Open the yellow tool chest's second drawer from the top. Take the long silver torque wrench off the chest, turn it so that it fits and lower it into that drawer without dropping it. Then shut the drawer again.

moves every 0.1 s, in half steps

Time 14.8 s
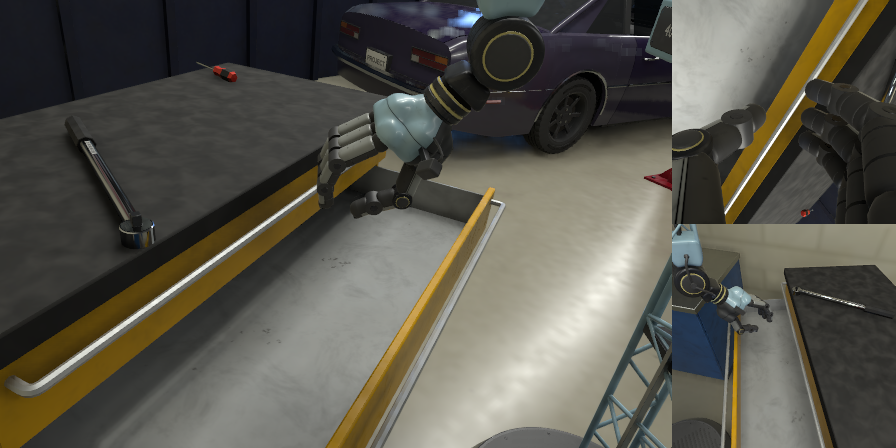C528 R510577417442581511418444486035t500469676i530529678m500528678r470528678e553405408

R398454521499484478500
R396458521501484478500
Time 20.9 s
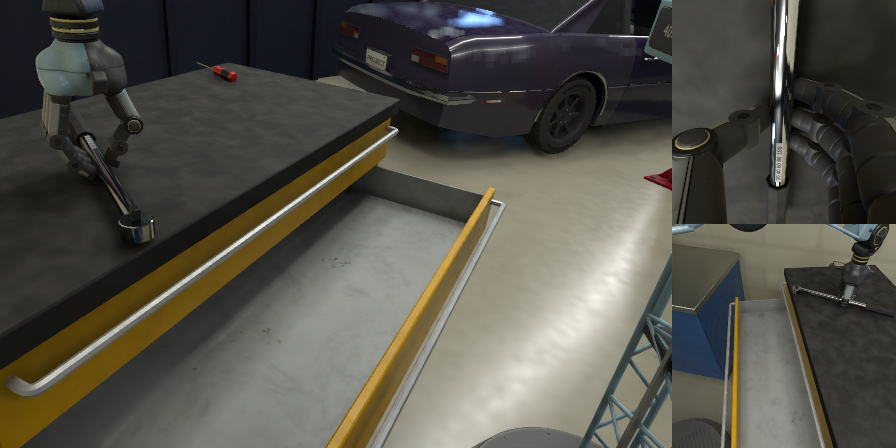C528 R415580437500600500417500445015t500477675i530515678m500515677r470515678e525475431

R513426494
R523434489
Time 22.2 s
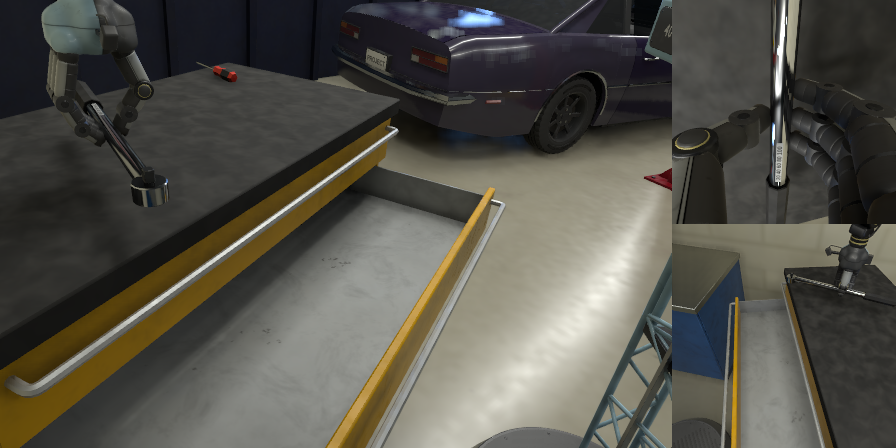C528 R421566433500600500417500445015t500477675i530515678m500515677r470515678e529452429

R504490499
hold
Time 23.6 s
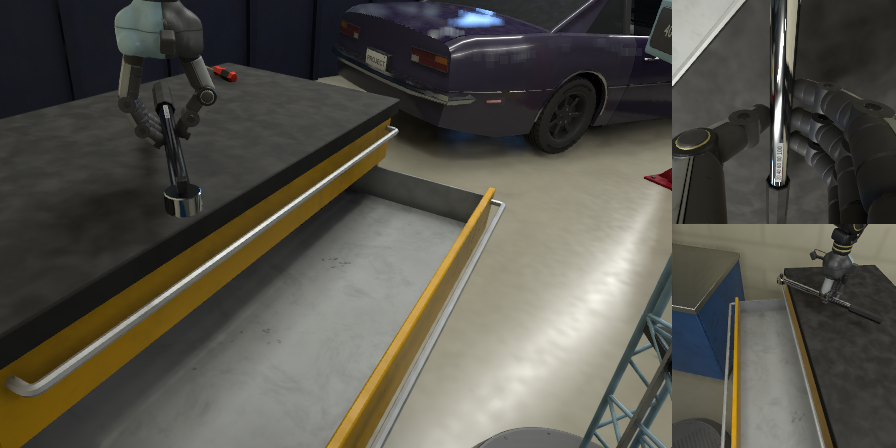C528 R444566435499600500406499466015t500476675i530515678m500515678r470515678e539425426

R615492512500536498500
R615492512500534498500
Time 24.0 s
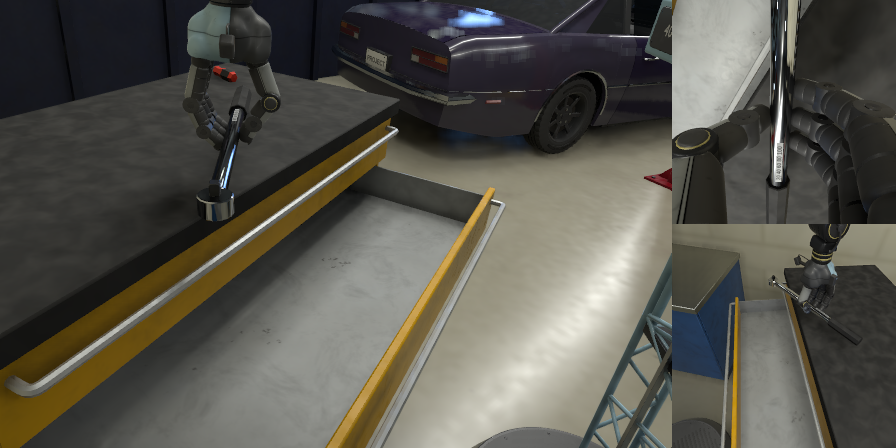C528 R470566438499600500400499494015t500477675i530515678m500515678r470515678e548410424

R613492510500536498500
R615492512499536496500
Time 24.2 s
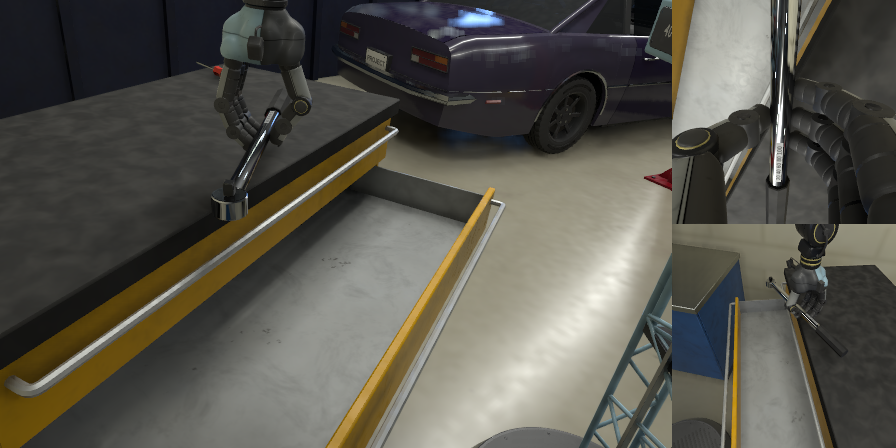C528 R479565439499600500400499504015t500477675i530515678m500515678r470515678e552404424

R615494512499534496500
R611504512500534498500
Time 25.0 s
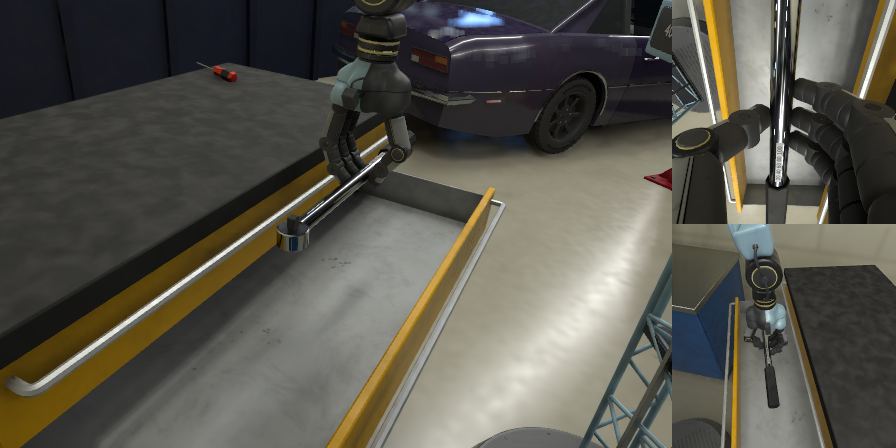C528 R519580443500600500410500544015t500477675i530515678m500515678r470515678e553403430

R513604504
R503606504
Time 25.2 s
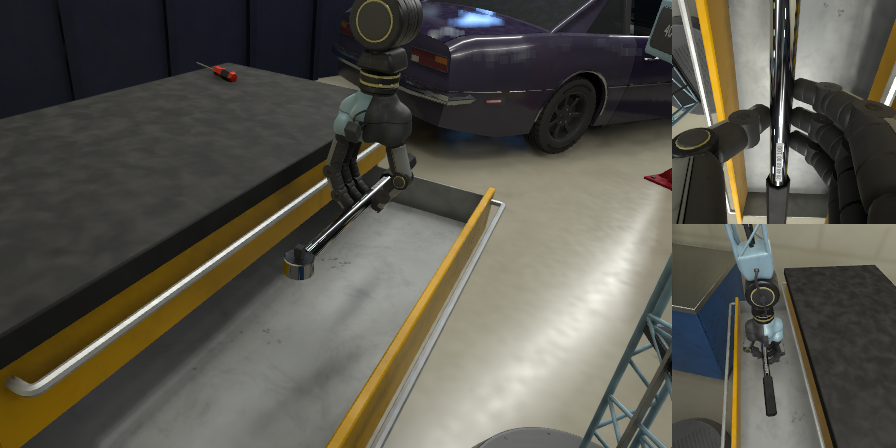C528 R522595443500600500411500545015t500476675i530515678m500515678r470515678e546412434

R496604503
R496604503
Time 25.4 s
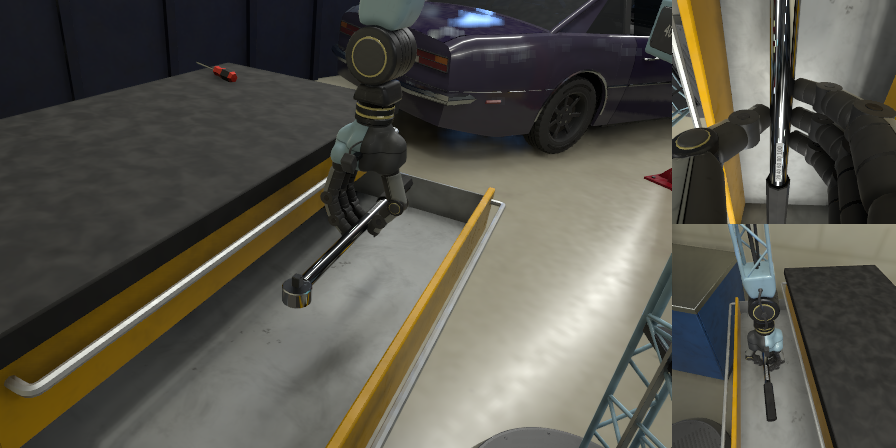C528 R522607443501600500411501545015t500476675i530515678m500515678r470515678e540423437

R496604503
R496604503
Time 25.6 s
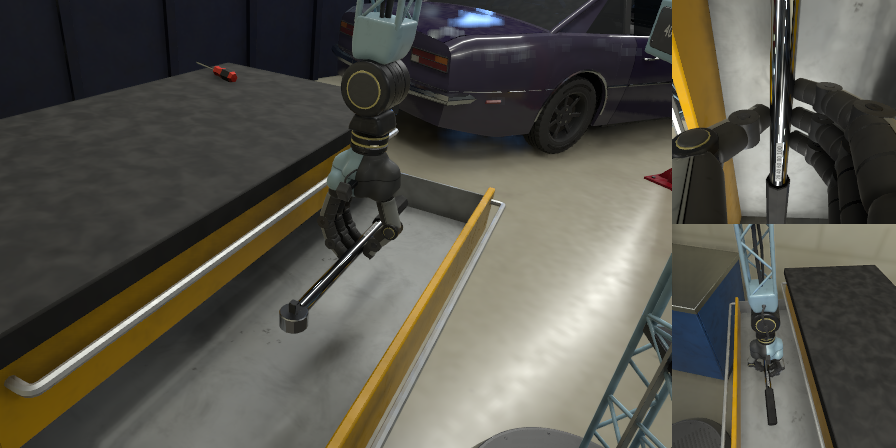C528 R521618444501600500411501545015t500476675i530515678m500515678r470515678e535434439

R496604503
R496596503
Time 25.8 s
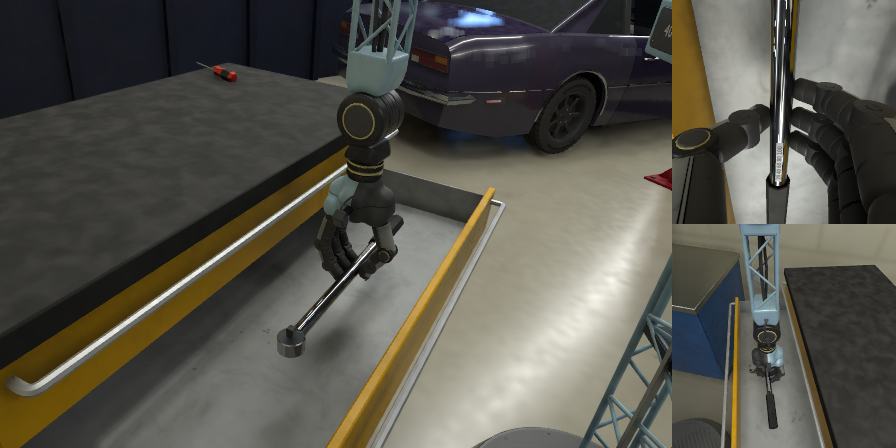C528 R521627444501600500411501545015t500477675i530515678m500515678r470515678e531445441

R498586502
R496566501
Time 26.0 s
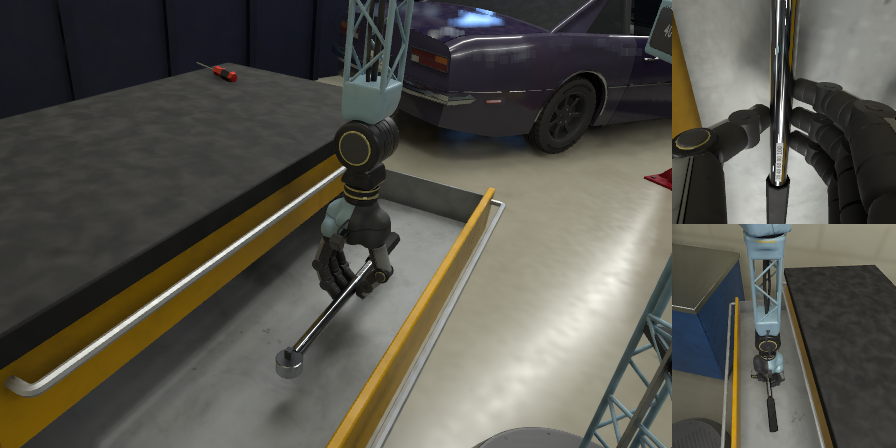C528 R520640444501600500411501545015t500476675i530515678m500515678r470515678e529455443

R498548500
R498532500
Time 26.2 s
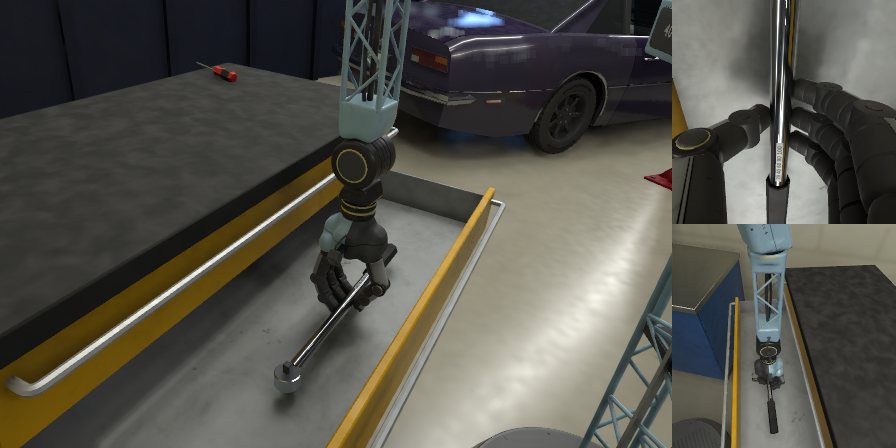C528 R520646444501600500411501545015t500477675i530515678m500515678r470515678e528461443

R502524500
R502518500
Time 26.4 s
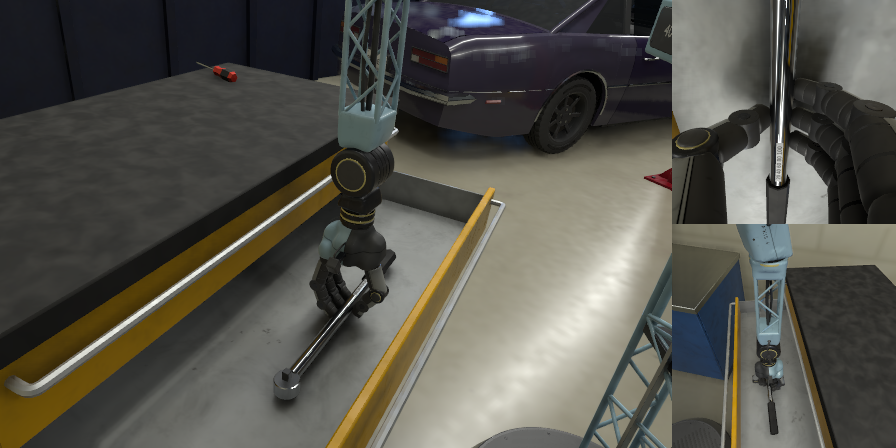C528 R520650444501600500411501545015t500477675i530515678m500515678r470515678e527465444

R500514500
R498506500
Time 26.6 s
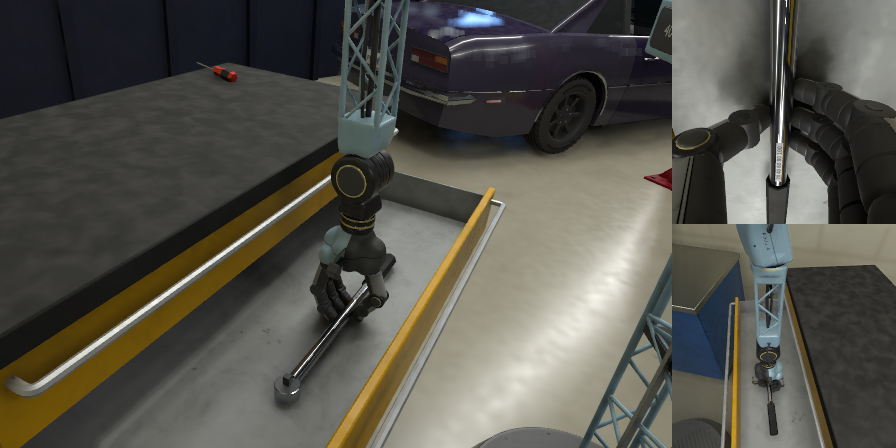C528 R520652444500600500411500545015t500476675i530514678m500515678r470515678e527467444

R500500500
R502500500
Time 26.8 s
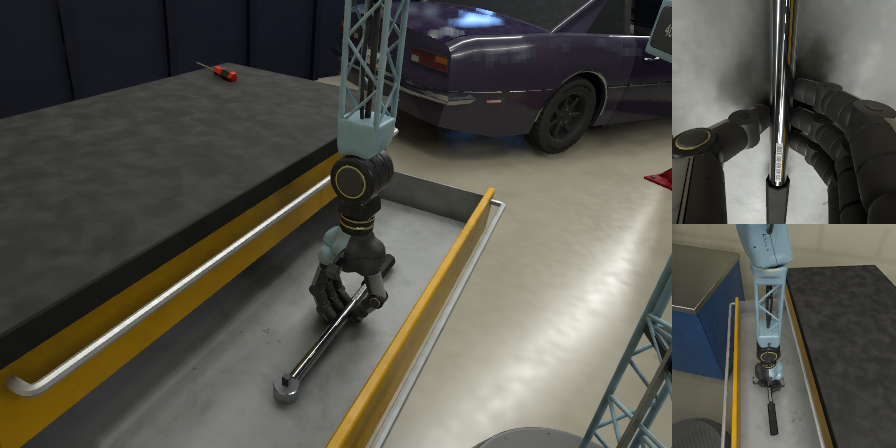C528 R520652444500600500411500545015t500476675i530514677m500515678r470515678e527467444

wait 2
R502502500t500513495i500492497m500493497r500492497
R502498500t500499500i500499500m500499500r500499500
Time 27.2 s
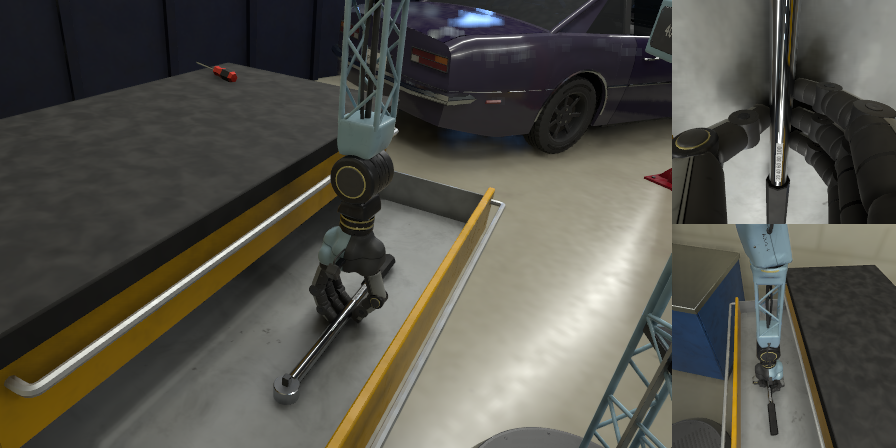C528 R520652444500600500411500545015t500476675i530515678m500515678r470515678e527467444

Ri500501500m500501500r500501500
hold
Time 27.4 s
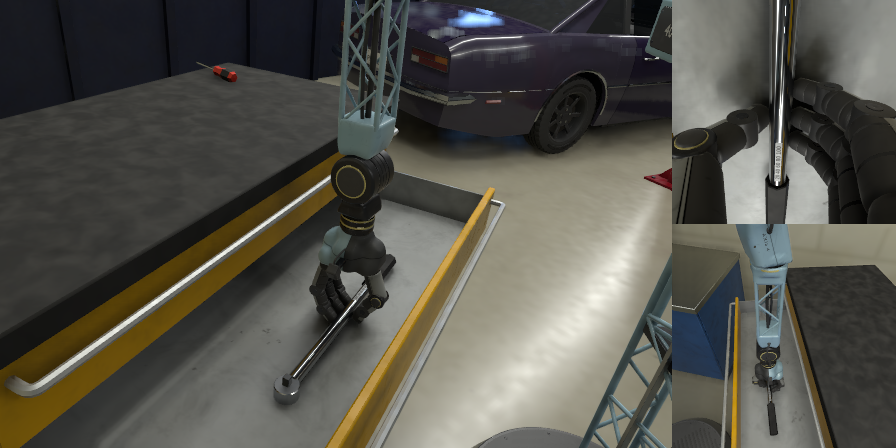C528 R520652444500600500411500545019t500474675i530516678m500516678r470516678e527467444

Rt500500499i500501500m500501500r500501500
Ri500501500m500501500r500501500
Rt500496500i500505500m500505500r500506500
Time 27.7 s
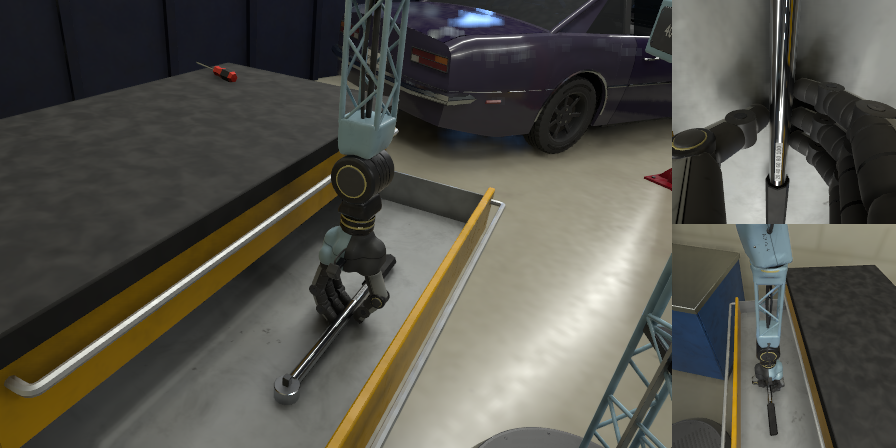C528 R520652444500600500411500545020t500474675i530517678m500517678r470517678e527467444

Rt500490501i500514500m500514500r500514500
Rt500487501i500514500m500515500r500516500
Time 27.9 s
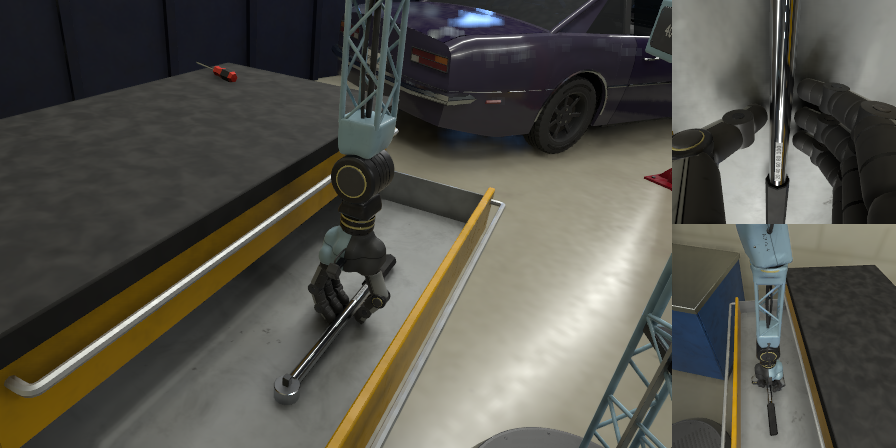C528 R520652444500600500411500545027t500471675i530521678m500521678r470521678e527467444

Rt500491501m500511500r500511500
Rt500497500r500505500
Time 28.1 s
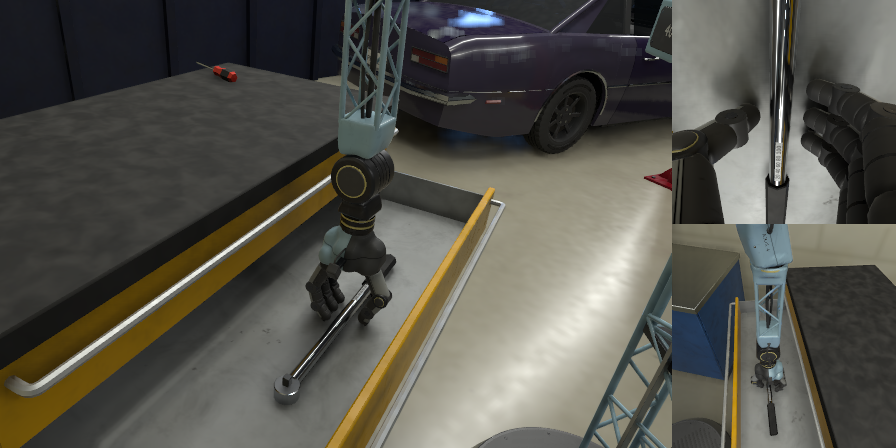C528 R520652444500600500411500545045t500463676i530530678m500531678r470532678e527467444

Rt500501500r500501500
Rt500503500
Rt500503500
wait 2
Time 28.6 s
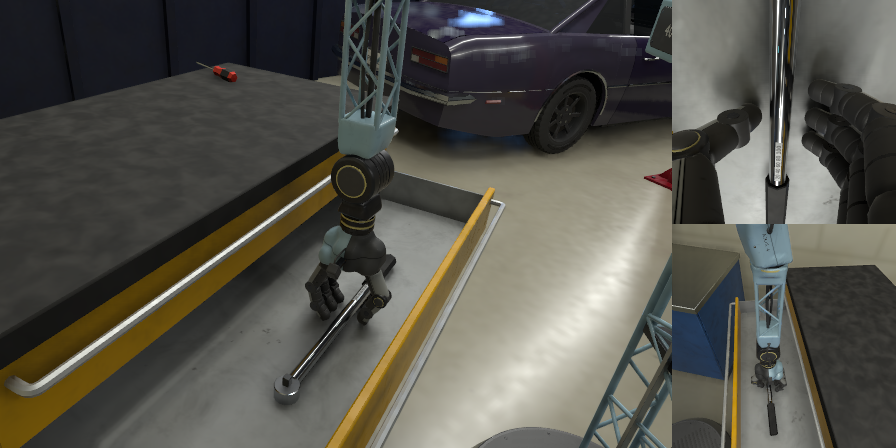C528 R520652444500600500411500545043t500465676i530531678m500532678r470532678e527467444

hold
hold
hold
R498502500
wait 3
R500492500
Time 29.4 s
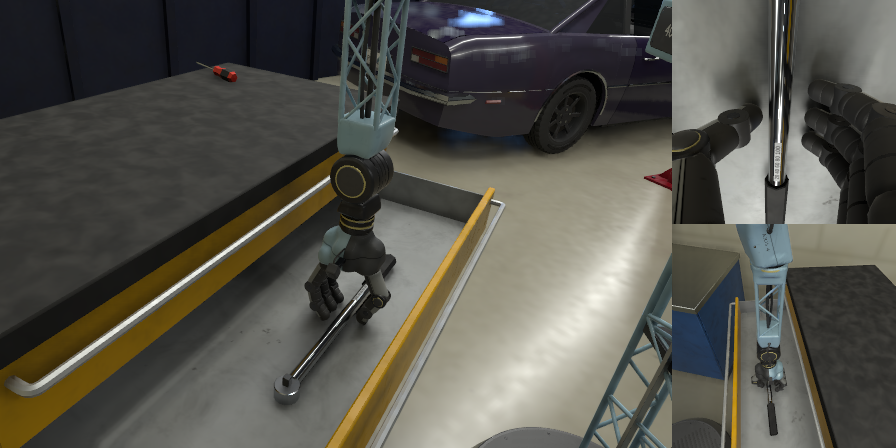C528 R520652444500600500411500545043t500466676i530531678m500532678r470532678e527467444

R500482500
R500464500
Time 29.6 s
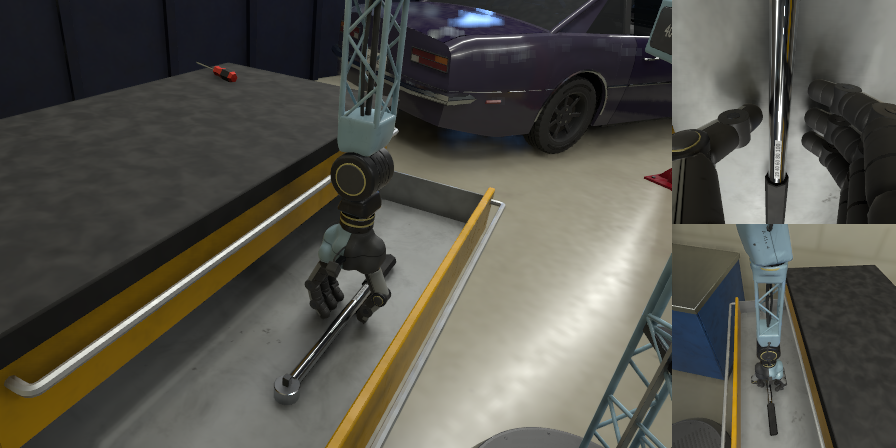C528 R520650444500600500411500545043t500466676i530531678m500532678r470532678e527465444

R502448500500500502500
R504428499503500504500
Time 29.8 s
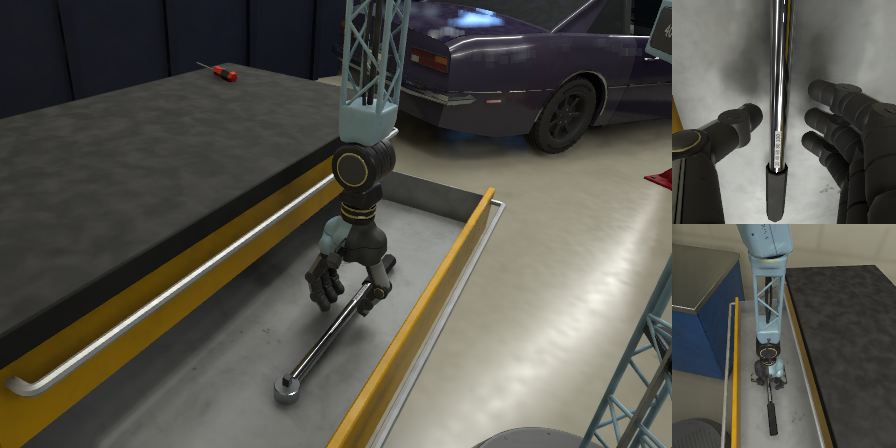C528 R520647444500600500411500545043t500466676i530531678m500532678r470532678e528460444

R508414497503500506500
R511402494505500507500
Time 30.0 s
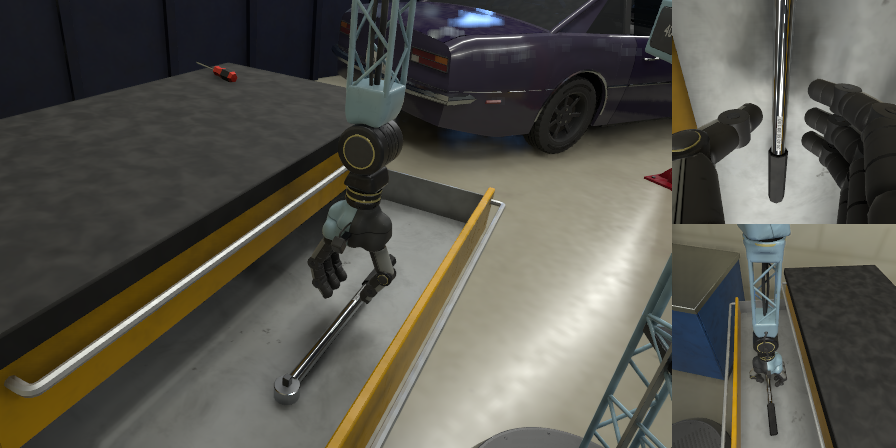C528 R520636444497600501411497545043t500466676i530531678m500532678r470532678e530451443

R519398491505500509500
R540404480505500509500e532406495
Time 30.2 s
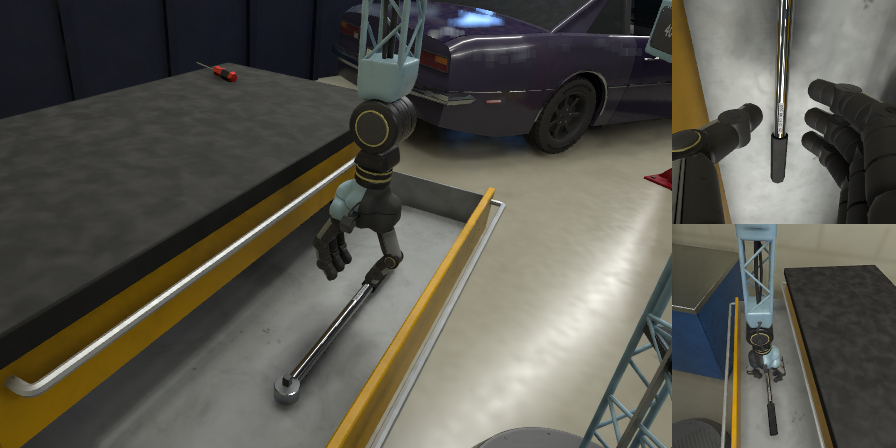C528 R522626443494600503411493544043t500466676i530531678m500532678r470532678e533441442

R562420471505500507500e530422500
R583450462505500507500e518456499
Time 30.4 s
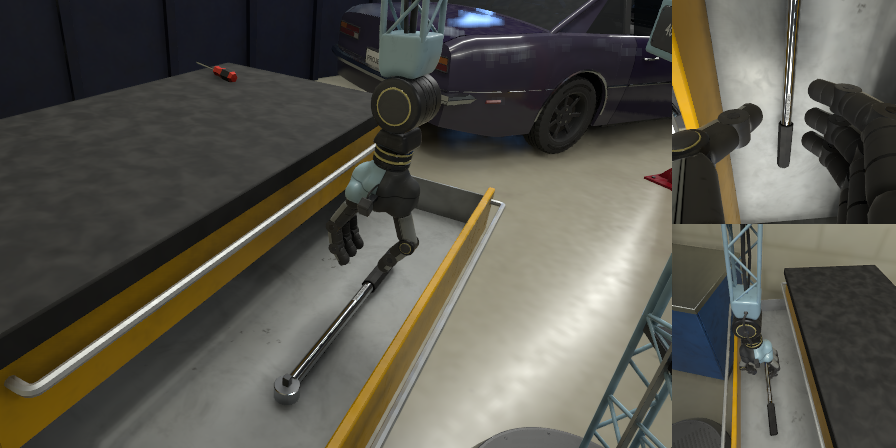C528 R528617440491599505411489544043t500466676i530531678m500532678r470532678e536432442

R596478454503500510500e506490497
R602496449503500510500e493518491
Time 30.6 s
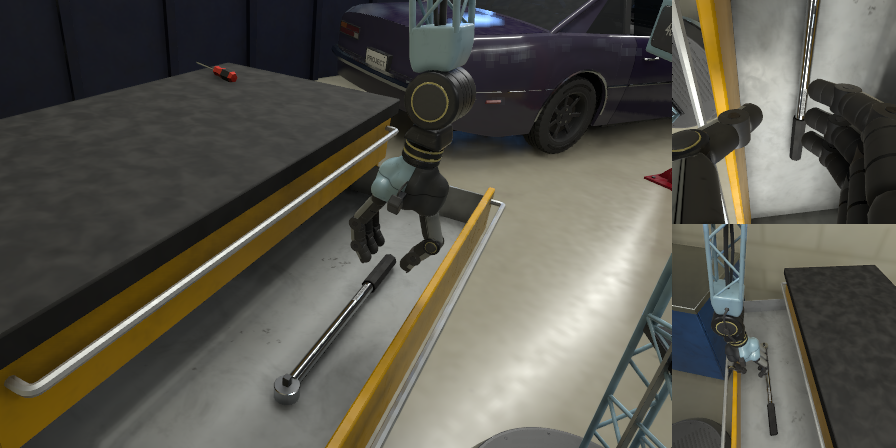C528 R537614436487599506411486544043t500466676i530531678m500532678r470532678e537430442

R604504451505500509500e482534488
R604506451505500507500
